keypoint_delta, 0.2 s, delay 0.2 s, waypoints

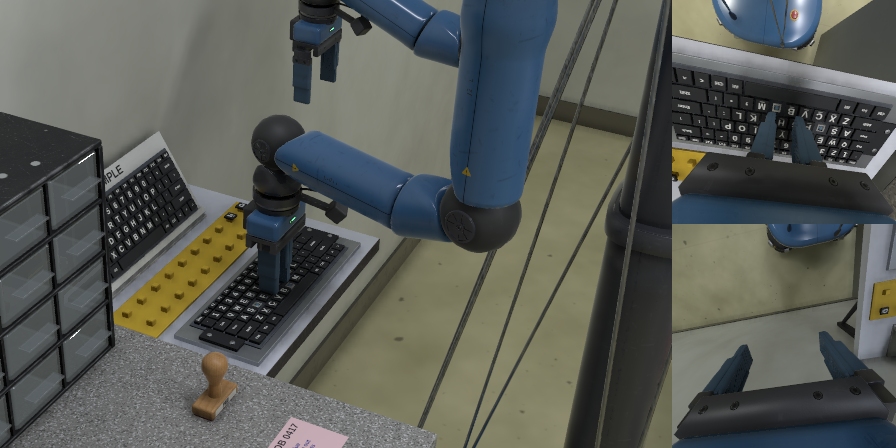R 5 806 1782, 0 100 0, -42 0 -91, 94. L -43 924 1357, -1 100 0, -41 0 -91, 25. Base. Camera 952, 3 52 85, 100 -5 0

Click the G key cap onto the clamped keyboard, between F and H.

R499501500 L499496501501501501501500501 B501500500
